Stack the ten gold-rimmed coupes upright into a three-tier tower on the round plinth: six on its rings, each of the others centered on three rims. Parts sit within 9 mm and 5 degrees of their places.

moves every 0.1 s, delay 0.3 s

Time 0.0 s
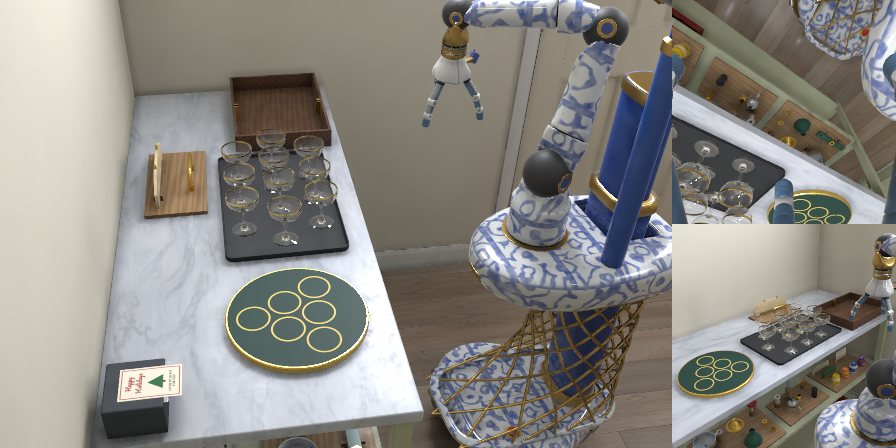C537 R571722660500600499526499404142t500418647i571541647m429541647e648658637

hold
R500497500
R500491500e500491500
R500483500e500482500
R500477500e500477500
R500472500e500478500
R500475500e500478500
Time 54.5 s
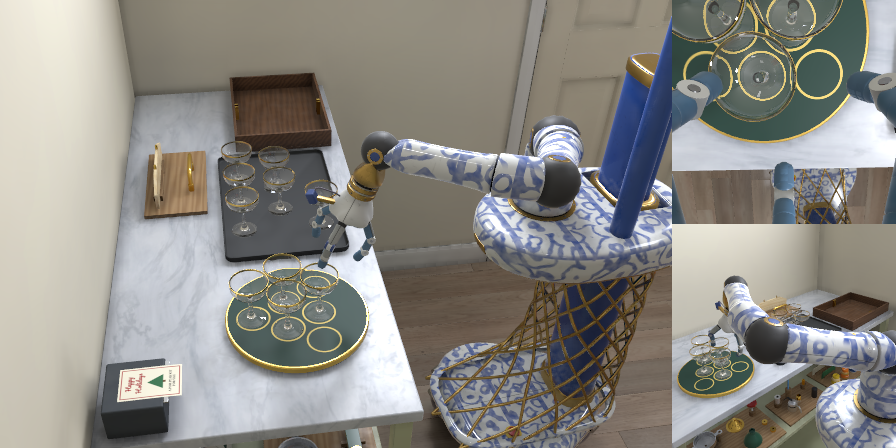C537 R500742551465593495535518592097t500443646i549529647m451528646e601688532

R492503552500506497500e472496514
R493503552500506497500e471497516
R493503552501506497500e470498518
R494504552501506497500e471498519
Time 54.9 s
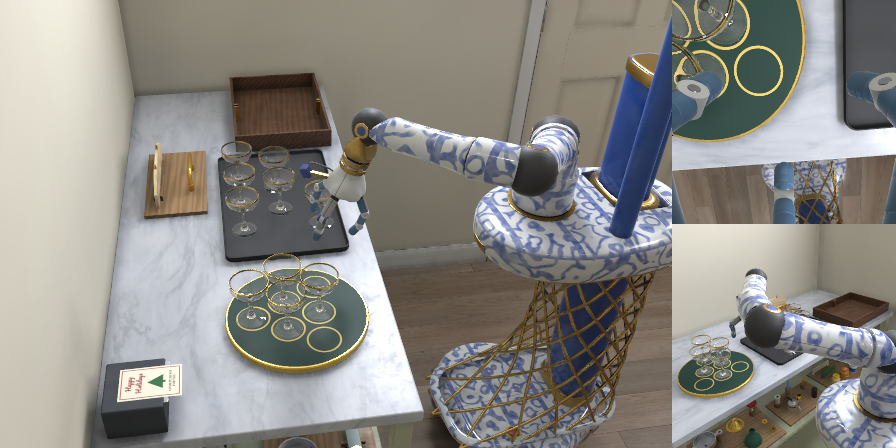C537 R497742573468595498542516589097t500443646i549529647m451528646e591685536

R495504552500506498500e471498521
R496504552500505498500e471499523
R496503552500505498500e471500525
R497503546e476500523
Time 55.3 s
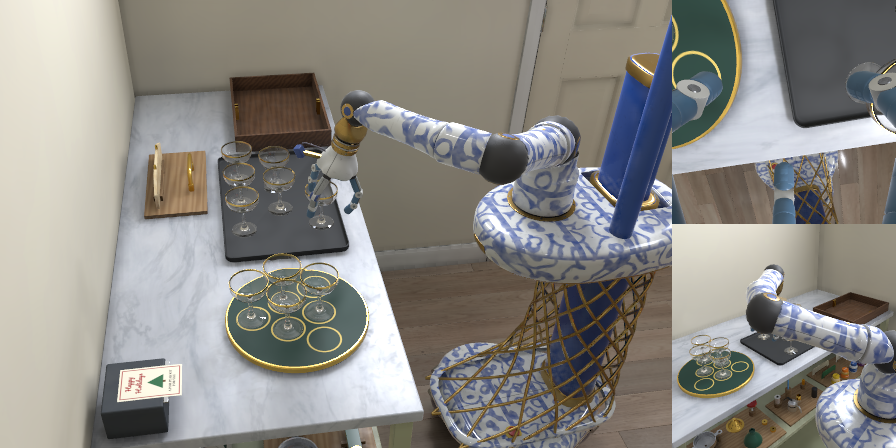C537 R495744595472596501550514585097t500443646i549529647m451528646e578684544

R498503537
R499502526
R500500516
R500500507
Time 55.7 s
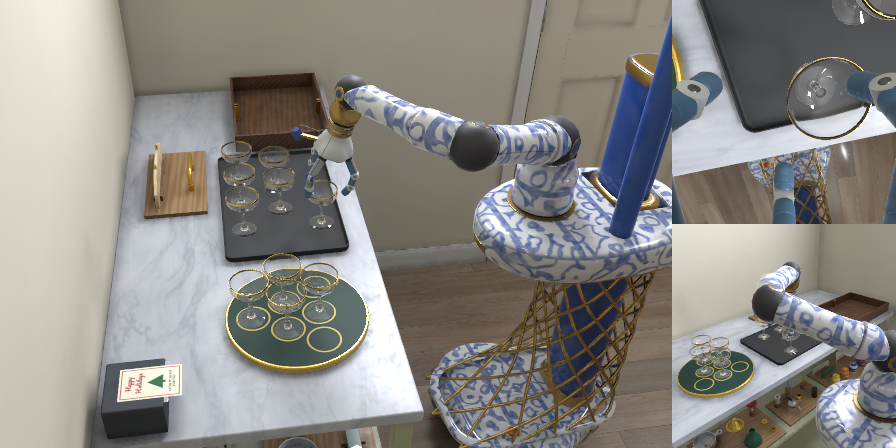C537 R493746615474597502555514582097t500443646i549529647m451528646e567683554

hold
hold
hold
R499505500
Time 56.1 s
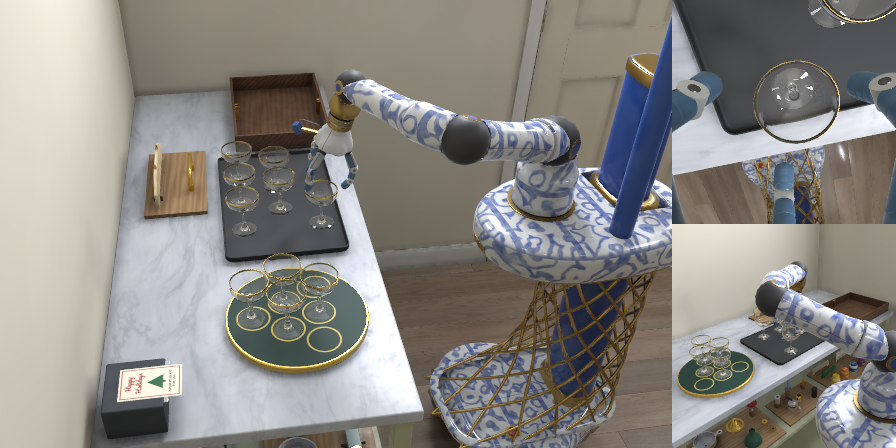C537 R493746621474597502555513582097t500443646i549529647m451528646e563682559

R498511501
R497520501
R496525500e493515500
R495522500
R496515500
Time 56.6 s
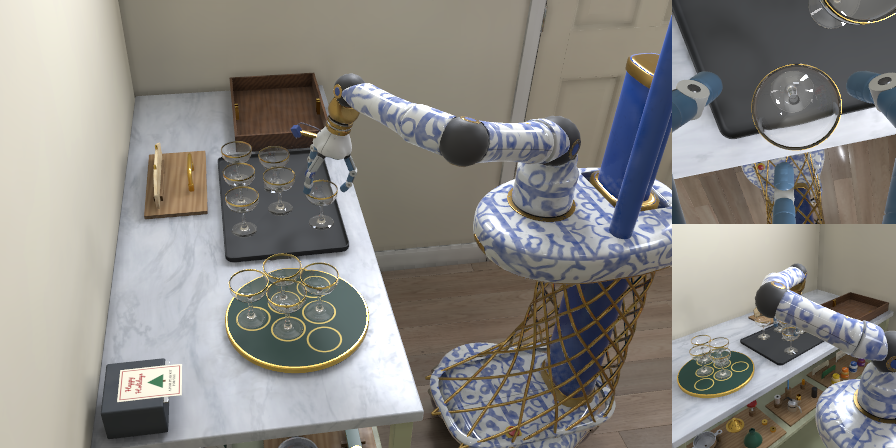C537 R493749621474597502555513582097t500443646i549529647m451528646e563684559

R499507500
R500502500
hold
hold
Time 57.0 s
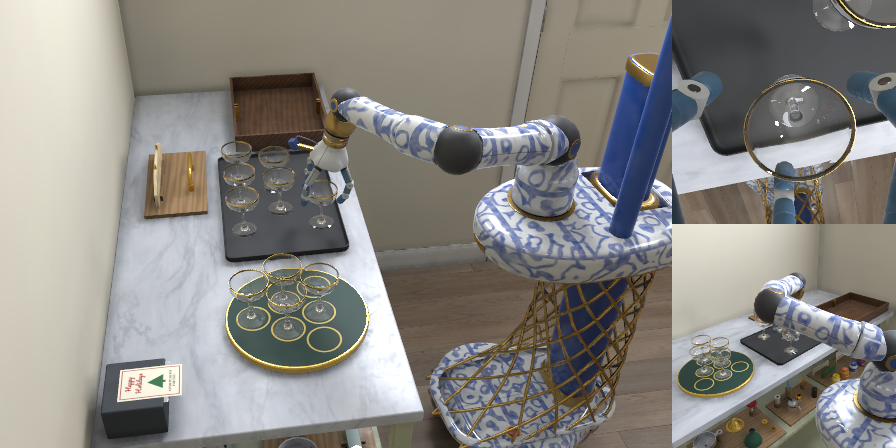C537 R491757621474597502555513582097t500443646i549529647m451528646e560688559

Rt500503500i498498500m503498500
Rt500508500i493496500m508496500
Rt500511500i490494500m511494500
Rt500509500i490494500m511494500
Rt500511500i500501500m499501500
Rt500511500i501502500m498502500
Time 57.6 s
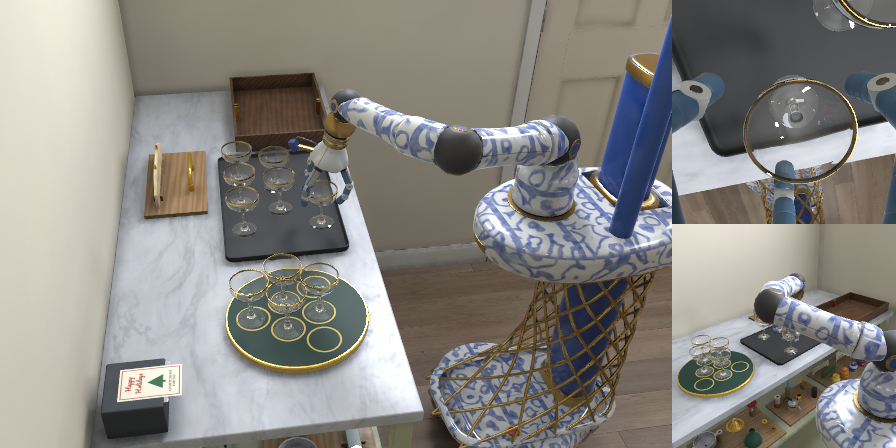C537 R491757621474597502555513582091t500447646i547527647m454527646e560689559

Rt500511500
Rt500512500
Rt500503500i498499500m502499500
Rt500501499i492496499m507496499
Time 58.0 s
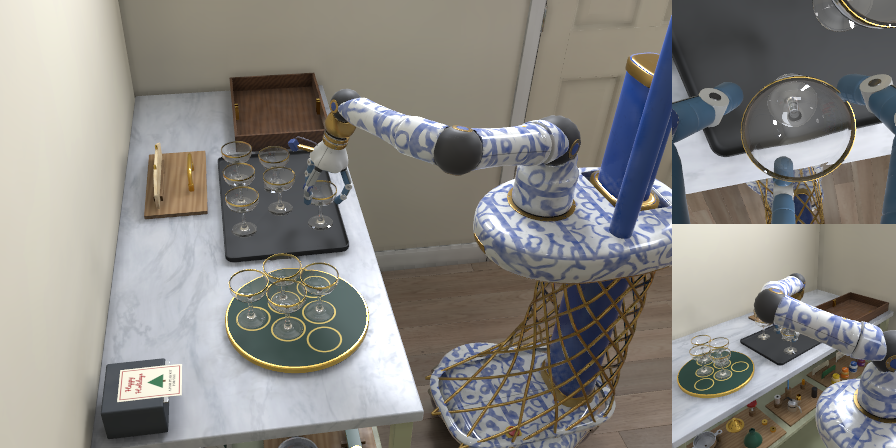C537 R491757621474596502555513582078t500461646i545525647m456525647e560689559

Rt500503498i486492498m513493498
Rt500507497i485492498m515492498
Ri487494499
Rm514494499
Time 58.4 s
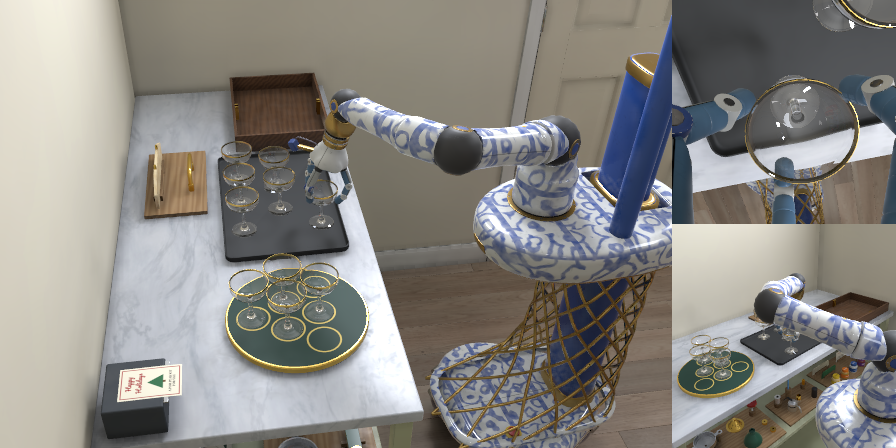C537 R491757621474596502555513582073t500468646i544525647m456525647e560689559

Ri487494498
hold
hold
R500494500
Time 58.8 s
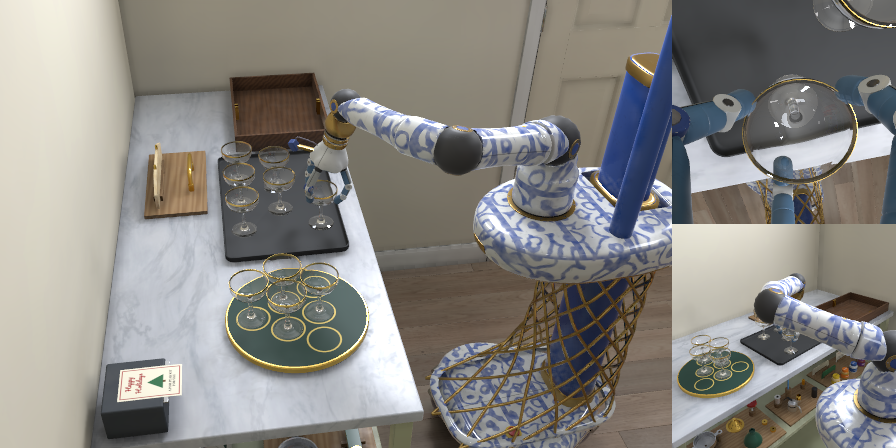C537 R491758621474596502555513582070t500468645i543524647m457523646e560689559

R501487500
R504476500
R509467500e508485498
R515457499500499499500e512481496
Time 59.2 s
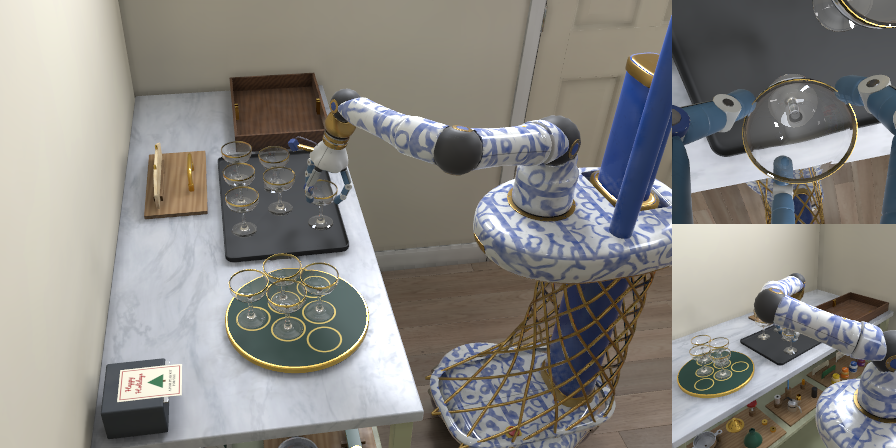C537 R491757621474596502555513582070t500468645i543523646m457523647e560688559

R520452496500497499500e516476496
R522452490500493499500e521474494
R522455481500488500500e525475492
R518462468500485499500
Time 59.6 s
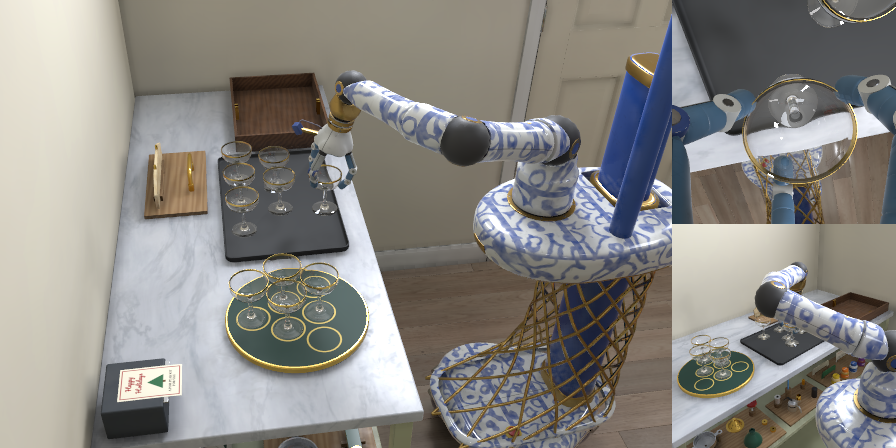C537 R494744621474597502555513583070t500468645i543523646m457523647e564682558

R515470459500484499500
R512478452501483499500e530490483
R510485448500483499500e529496482
R507492446500483499500e526498484
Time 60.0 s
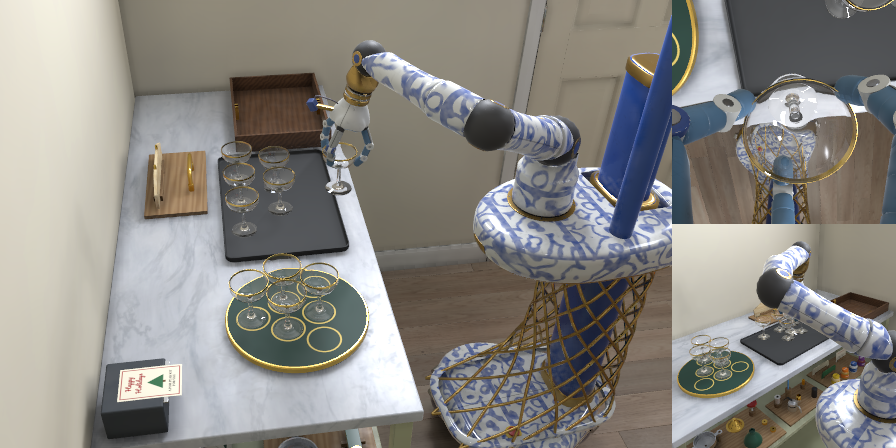C537 R503725613474596498542513590070t500468645i543523646m457523647e574671554

R505495445500483500500e524499486
R504498446500483500500e522500488
R503499445499483500500e520501490
R503500445499483500500e517502491
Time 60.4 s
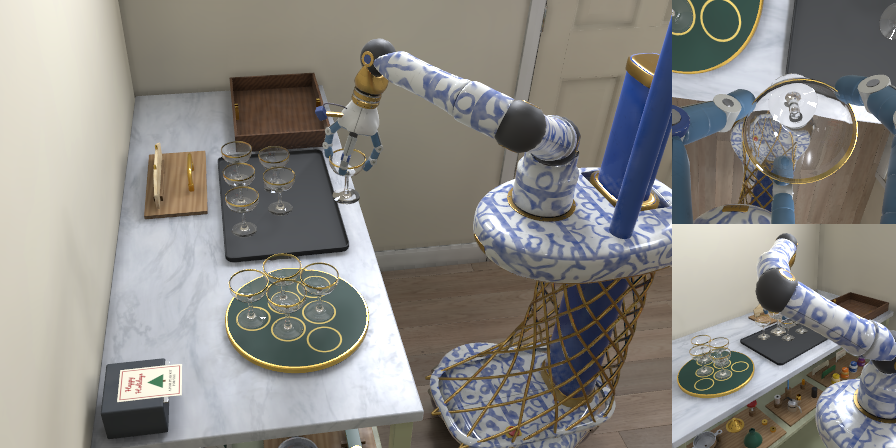C537 R507719592476597493519512597070t500468645i543523646m457523647e587669547

R503500445500483499500e515502492
R503500445500483499500e512502494
R503500445499483500500t500506499i486495499m514494498e510503495
R503501445499483500500e508504495
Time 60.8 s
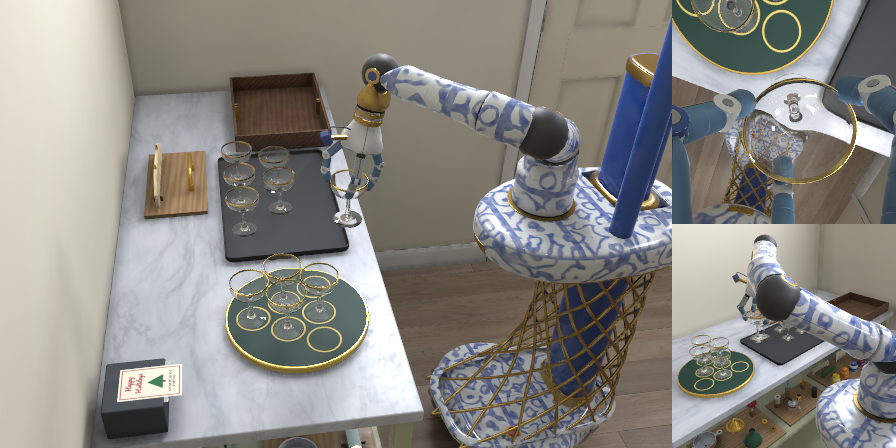C537 R508718568478597487494512599070t500468645i543523646m457523647e595669542

R502503446499484500500e504505496
R500508447499484500500e500507496
R498514447499483500500e495510496
R494521452499484500500e491514496
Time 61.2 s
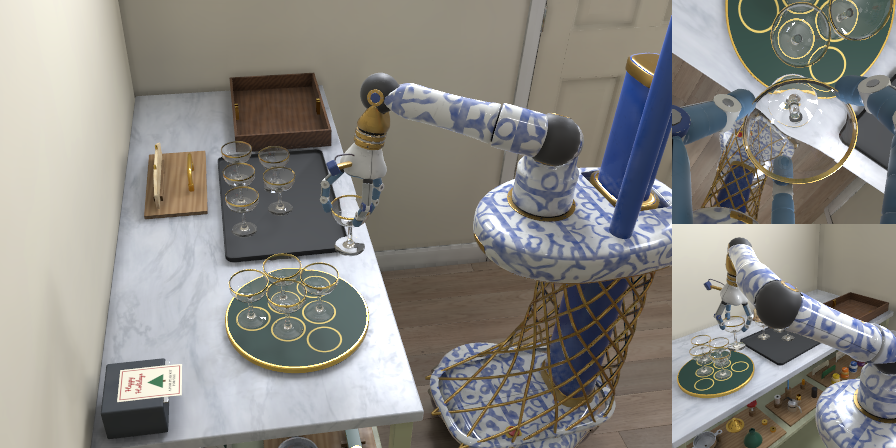C537 R510719545482597483470511595070t500468646i543524647m457523647e599671540

R491529458499487501500
R486540470499491501500
R484545482499495500500
R483544493e484524498
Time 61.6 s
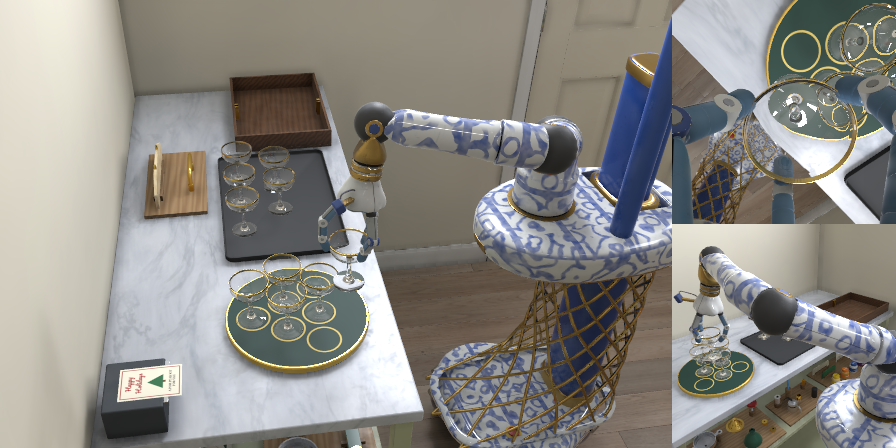C537 R509724523487597479449511585070t500468646i543524647m457523647e597675538

R485538500e488522498
R490527502499500501500e492516498
R493517502
hold
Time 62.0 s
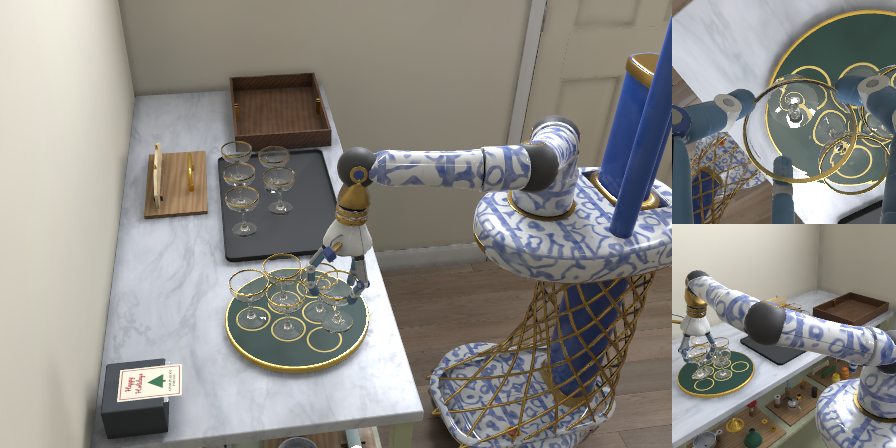C537 R503742514489597478442512580070t500468646i543524647m457523647e590685537

R499502501
hold
hold
R498501502
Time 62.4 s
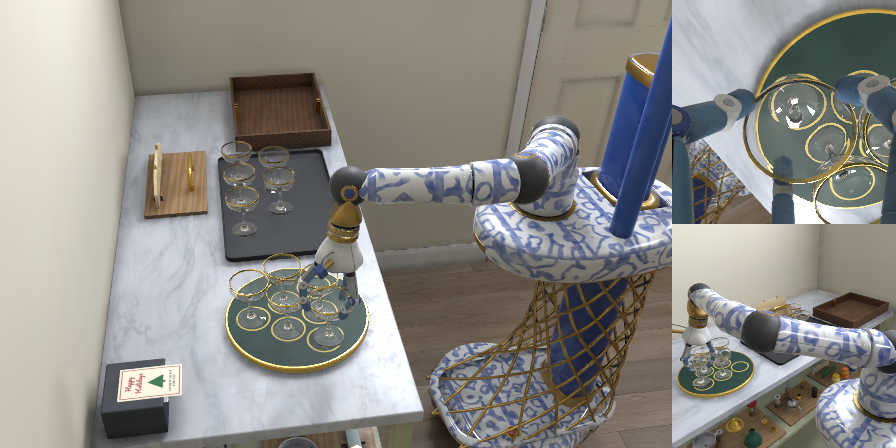C537 R500750514489597478441512580070t500468646i543524647m457523647e588690536

R497504504
R496508506
R495510506
R497509505
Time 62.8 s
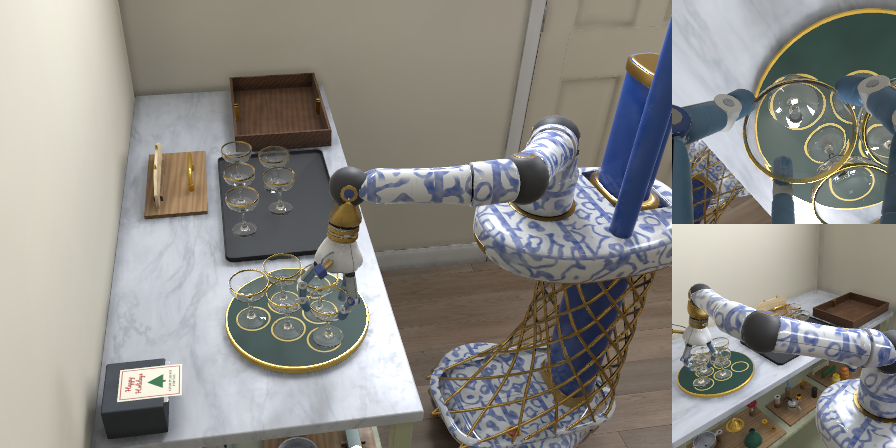C537 R499751515489597477441512580070t500468646i543524647m457523647e588690536

R499506502
hold
R500501500
hold
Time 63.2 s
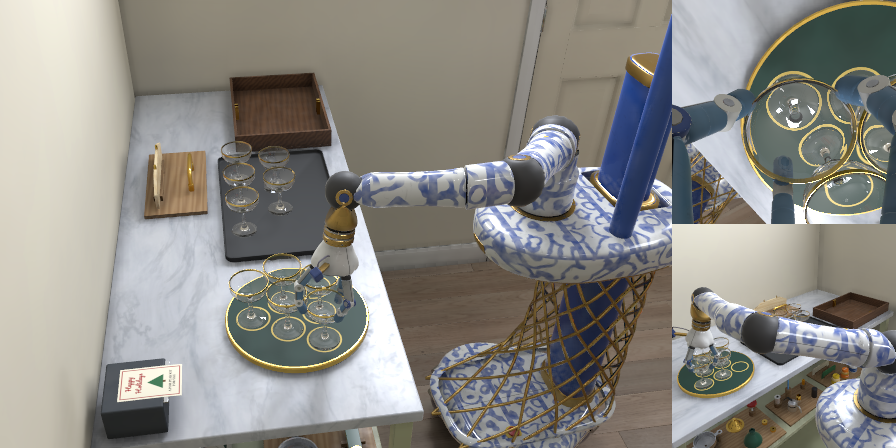C537 R498755517489597477442512580070t500468646i543524647m457523647e586691537

hold
Rt500503499i493497499m507497499
Rt500499500i500500501m500500501
Ri501500500m499500500
Rt500498500i501501500m499501500
Rt500498500i501501500m499501500
R500500500t500497500i502502500m498502500
Rt500487501i507504500m493505500
